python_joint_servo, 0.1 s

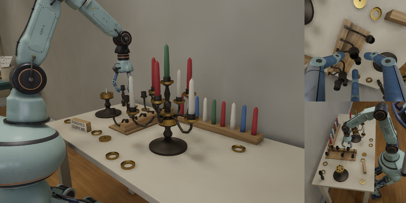R joints 22 9 113 5 48 -95, 374 -156 920, 0 -1 -100, 34 94 -1, 54, tips 0 -38 147, 29 16 147, -29 16 147. Torso joints 189. Base. Camera -556 -895 1172, 82 51 -26, 52 -85 -3
arm.servo_j([0.387, 0.161, 1.970, 0.085, 0.840, -1.665])
arm.gripper.move(0.054)
arm.move_thumb(0.000, -0.038, 0.147)
arm.move_index(0.029, 0.016, 0.147)
arm.move_middle(-0.029, 0.016, 0.147)
torso.move(0.189)
base.move(0.000, 0.000, 0.000)

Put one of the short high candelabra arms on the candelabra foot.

arm.servo_j([0.386, 0.162, 1.977, 0.086, 0.830, -1.668])
arm.gripper.move(0.038)
arm.move_thumb(0.000, -0.030, 0.144)
arm.move_index(0.016, 0.009, 0.142)
arm.move_middle(-0.016, 0.009, 0.142)
